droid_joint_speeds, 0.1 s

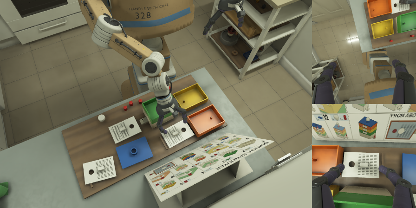R joints 104 -3 -123 55 -47 11 -123, 599 -65 92, 42 17 -89, 20 -98 -9, 80, tips 0 -54 146, 0 43 147. L joints 158 12 -130 91 -73 64 -116, 357 202 352, 0 0 -100, 0 -100 0, 126, tips 0 75 146, 0 -74 147. Torso joints 507. Base. Camera 960 -238 988, -47 13 -87, 27 96 -1

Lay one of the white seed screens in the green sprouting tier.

[-0.09, -0.08, -0.06, -0.18, 0.06, 0.05, -0.05, 0.51, 0.000, 0.036, 0.000, 0.000, -0.035, 0.000, 0.00, 0.00, 0.00, 0.00, 0.00, 0.00, 0.00, 0.00, 0.000, 0.000, 0.000, 0.000, 0.000, 0.000, 0.000, 0.000, 0.000, 0.00]
